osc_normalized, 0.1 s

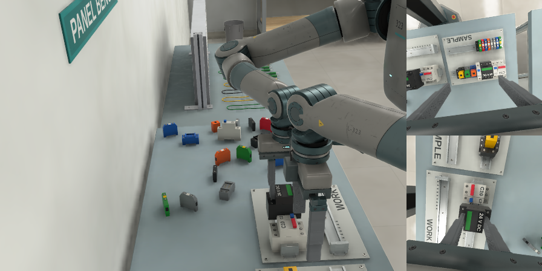R 428 -7 129, 0 -1 -100, 98 -18 0, 48. L 484 276 247, 0 0 -100, 17 98 0, 128. Base. Camera 766 928 834, -13 -87 -47, -98 18 -6

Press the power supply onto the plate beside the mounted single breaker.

[-0.006, 0.001, -0.034, 0.000, 0.000, 0.000, 0.42, 0.000, 0.000, 0.000, 0.000, 0.000, 0.000, -1.00, 0.000, 0.000, 0.000]
